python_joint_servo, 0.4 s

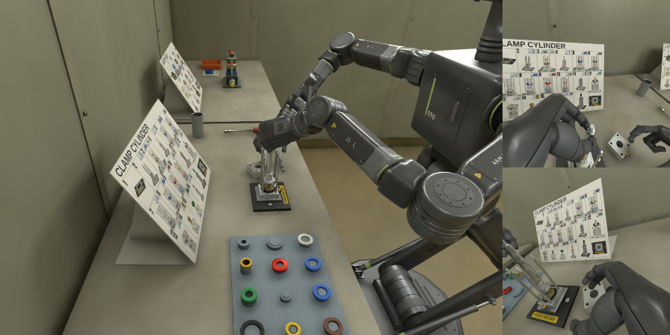R joints 98 61 -129 100 -135 -12 -74, 512 -186 83, 0 85 -53, 100 0 0, 60, tips 15 9 124, 24 84 125, 6 84 125, -10 40 66, -22 39 59. L joints 77 31 -70 101 55 -55 86, 549 -28 199, -1 -67 -74, -100 -1 2, 4, tips 15 -33 124, 16 -58 125, 6 -45 63, -10 -42 56, -22 -42 51. Torso joints 273. Base. Camera 678 780 614, -8 -85 -53, -100 8 2
right.servo_j([1.709, 1.060, -2.245, 1.742, -2.358, -0.211, -1.293])
right.gripper.move(0.060)
right.move_thumb(0.015, 0.009, 0.124)
right.move_index(0.024, 0.084, 0.125)
right.move_middle(0.006, 0.084, 0.125)
right.move_ring(-0.010, 0.040, 0.066)
right.move_little(-0.022, 0.039, 0.059)
left.servo_j([1.344, 0.543, -1.225, 1.763, 0.959, -0.967, 1.506])
left.gripper.move(0.004)
left.move_thumb(0.015, -0.033, 0.124)
left.move_index(0.016, -0.058, 0.125)
left.move_middle(0.006, -0.045, 0.063)
left.move_ring(-0.010, -0.042, 0.056)
left.move_little(-0.022, -0.042, 0.051)
torso.move(0.273)
base.move(0.000, 0.000, 0.000)

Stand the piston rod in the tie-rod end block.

right.move_index(0.024, 0.083, 0.125)
right.move_middle(0.006, 0.083, 0.125)
right.move_ring(-0.010, 0.041, 0.065)
right.move_little(-0.021, 0.039, 0.059)
left.servo_j([1.338, 0.549, -1.227, 1.768, 0.947, -0.962, 1.505])
left.gripper.move(0.000)
left.move_thumb(0.018, -0.053, 0.117)
left.move_index(0.020, -0.038, 0.117)
left.move_ring(-0.011, -0.042, 0.057)
left.move_little(-0.021, -0.041, 0.051)
